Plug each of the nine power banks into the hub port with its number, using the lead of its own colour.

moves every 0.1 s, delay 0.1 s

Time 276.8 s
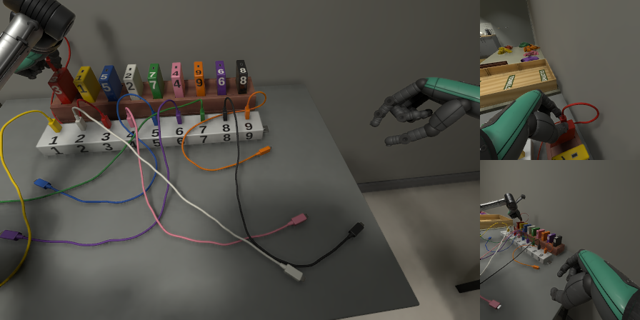C551 R565565321442582497457472586012t515527624i515567625m506544574r490540566l479539560e626518224 L400568375490583555599507508000t517462624i516444626m507455563r490457556l478458551e405559273 E492540

L500497499502500502500
L501497499504500503500t500481493i503521491
L501498498505501504500t500488496i502514495
L501499499504501504500t500490497i500512496
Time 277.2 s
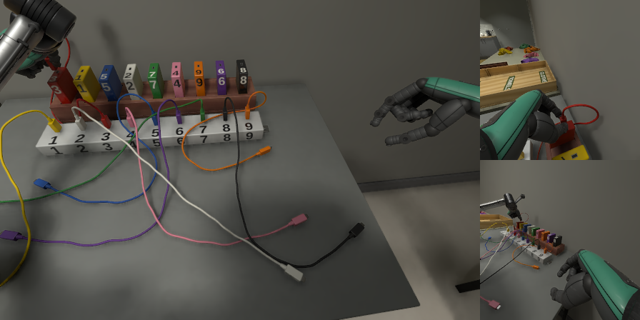C551 R565565321442582497457473586012t515527624i515567625m506544574r490540566l479539560e626518223 L401567375488581558599510508000t515462624i520444626m507455563r490457556l478458551e404560271 E492540

L500499499t503490497
Lt504489497
L500500500501500500500
hold
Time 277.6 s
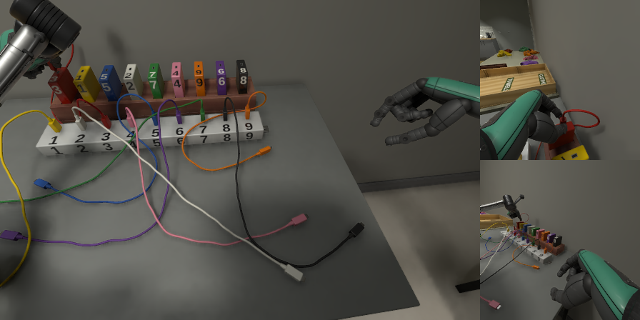C551 R565565321442582497457473586012t515527624i515567625m506544574r490540566l479539560e626518223 L401567374486579560599512508000t514463624i516444626m507455563r490457556l478458551e404560271 E492540

hold
hold
L500499500501499499500
L499499500502499497500
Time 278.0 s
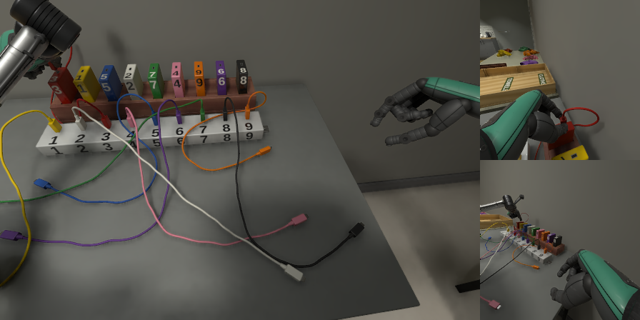C551 R565565321442582497457473586012t515527624i515567625m506544574r490540566l479539560e626518223 L401567375486578561599512508000t515463625i516444626m507455563r490457556l478458551e404561271 E492540

L499500500503499496500
L499501500503499497500
L500502500502499498500
L500502500
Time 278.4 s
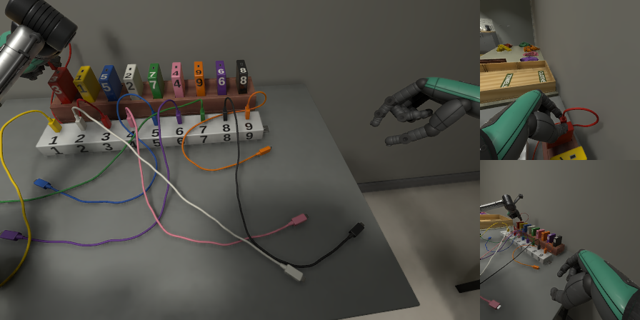C551 R565565321442582497457473586012t515527624i515567625m506544574r490540566l479539560e626518224 L400568375488576563599507510000t515463625i516444626m507455563r490457556l478458551e403561270 E492540

L501502499
L501502499
L500502499498500500500
L499502500495500499500t502487495i502513495
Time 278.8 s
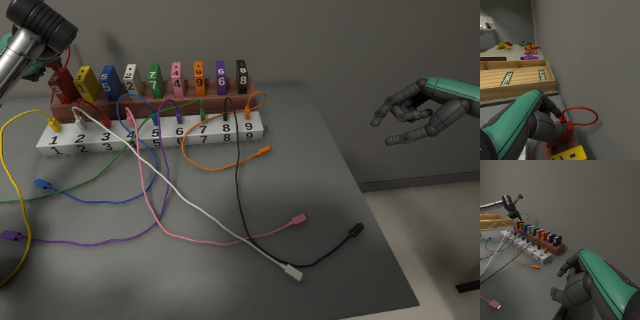C551 R565565321442582497457472586012t515527624i515567625m506544574r490540566l479539560e626518224 L401568375489576564599506510000t516463625i516444626m507455563r490457556l478458551e403562270 E492540

L500501501494500499500t502485494i503515494
L500501502494500499500t501483493i503517493
L500502502t501481493i503519492
L500503501t501479492i503522491
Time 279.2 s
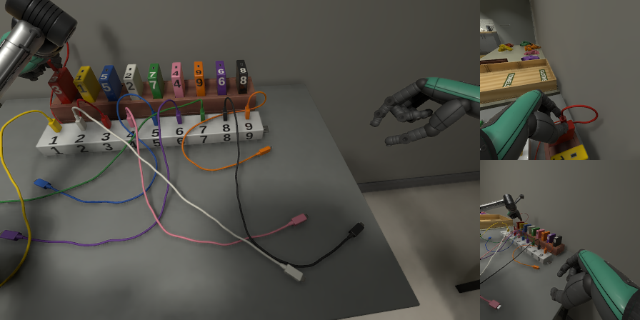C551 R565565321442582497457473586012t515527624i515567625m506544574r490540566l479539560e626518224 L400568375489581558599506510000t517463624i516444626m507455563r490457556l478458551e405560272 E492540

Lt502477491i505524490
L500504501
hold
L500504501499500500500i505524489
